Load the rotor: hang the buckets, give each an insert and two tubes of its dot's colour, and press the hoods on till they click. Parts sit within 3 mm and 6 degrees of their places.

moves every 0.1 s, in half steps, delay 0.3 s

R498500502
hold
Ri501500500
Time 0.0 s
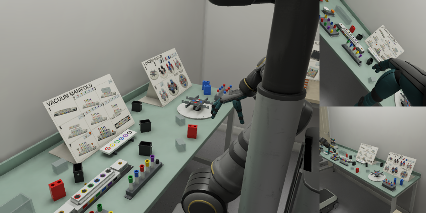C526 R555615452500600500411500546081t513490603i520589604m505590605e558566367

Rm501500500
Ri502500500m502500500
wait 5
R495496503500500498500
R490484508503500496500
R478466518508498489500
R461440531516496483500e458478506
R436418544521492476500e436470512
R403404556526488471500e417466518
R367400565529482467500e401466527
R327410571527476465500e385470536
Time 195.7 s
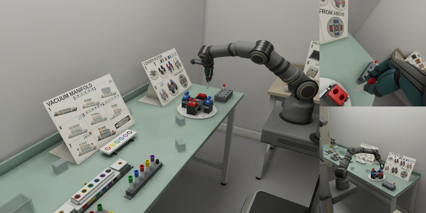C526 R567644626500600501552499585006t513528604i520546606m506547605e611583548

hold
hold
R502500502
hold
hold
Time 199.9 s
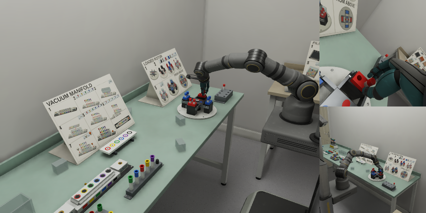C526 R563662623500600505552496585023t513521605i520557606m506557606e606591546

R544434547498500500500
R566458576
R588478601496500499500
R601492618
R608500624496500501500
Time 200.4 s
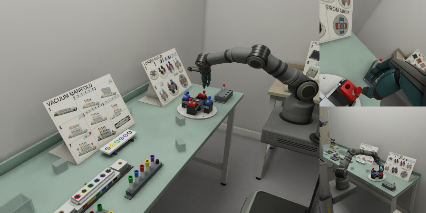C526 R565651626500600505552496585023t513521605i520557606m506557606e609586547

R609506626
R611514626496500501500
R605528619
R591546606
R570564579
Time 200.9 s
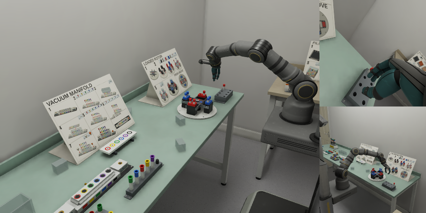C526 R585648648500600502552499585023t513521605i520557606m506557606e614583559

R545578552
R525580527500500500500
R512574513
R503558505
R502542500
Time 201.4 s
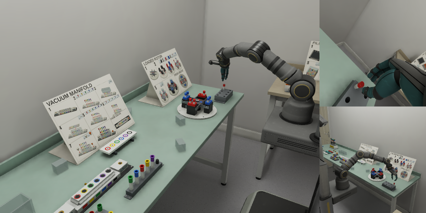C526 R602658668500600500552500585023t513521605i520557606m506557606e617589573

R500524500
hold
hold
R500500500
hold
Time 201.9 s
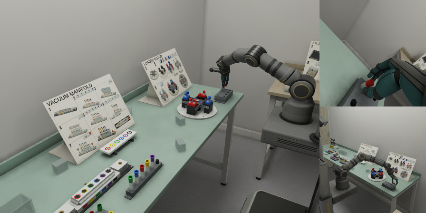C526 R603670670500600500552500585023t513521605i520557606m506557606e616595576

hold
Rt500506500i500493500m500494500
hold
Rt500506500i500493500m500494500
Rt500505499i500493499m500494499
Rt500505500i500493500m500494500
Rt499500500m500494500
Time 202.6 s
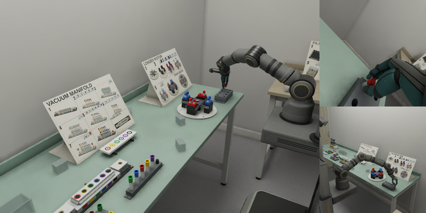C526 R603670670500600500552500585013t513526605i520551606m506552606e616595576

Rt500503499i499498499m499499499
Rt501508497i499497498m499499498
R500492500
R500478500t501509498i499496499m500496499
R500448500t501507499i499495499
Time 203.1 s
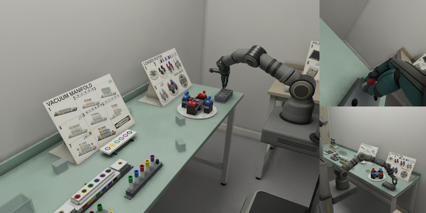C526 R603670670500600500552500585007t512527605i520546606m505547606e616595576

R496416497
R485386485
R466368467
R440372441
R413388415
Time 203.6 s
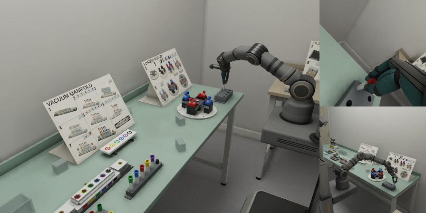C526 R603661669500600500552500585005t513529605i520546606m505547606e617592575

R394418397
R382452385
R379478382
R375492379
R382502385
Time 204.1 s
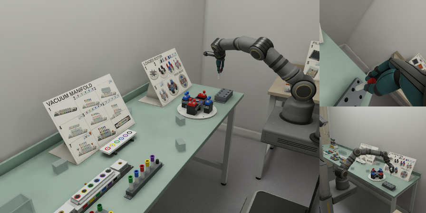C526 R588639655500600500552500585005t513529605i520546606m505547606e617583565

R393512395
R415530416
R440554441
R464562466
R485558485
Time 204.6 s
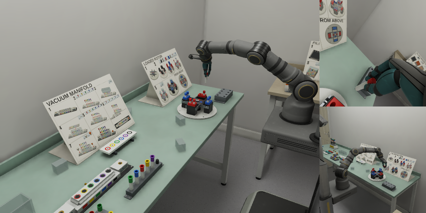C526 R564638632500600501552499585005t513529605i520546606m505547606e611585555

R495540495
hold
R500508502500500502500
hold
hold
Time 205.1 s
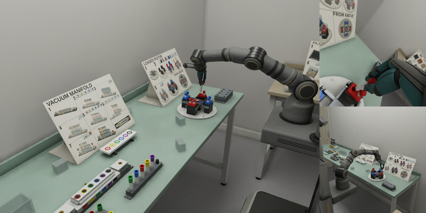C526 R558649625500600500552500585005t513529605i520546606m505547606e607591552

Ri499495498
hold
R500502500503500496500
R498506500505500493500
R498516500507500493500
